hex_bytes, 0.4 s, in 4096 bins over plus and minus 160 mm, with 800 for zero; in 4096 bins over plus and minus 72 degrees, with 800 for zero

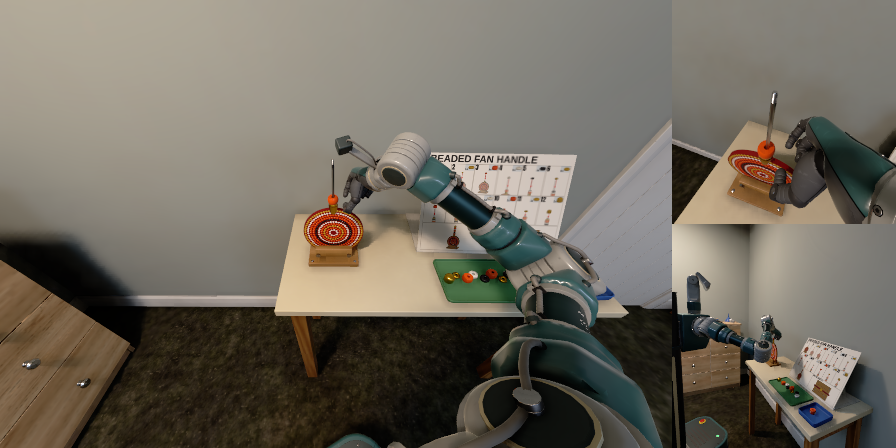R 21 351 466, -43 90 2, 3 0 100, 20, tips 17 23 106, 17 71 108, 7 44 64, -10 43 57, -22 41 51. Base. Head -25 42. Camera 555, 0 67 74, 100 0 0

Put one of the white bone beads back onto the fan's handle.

4707797408128037DCC5F8008008008008008008007FE8588017F783E80A7F88327FD7FE7FE800800
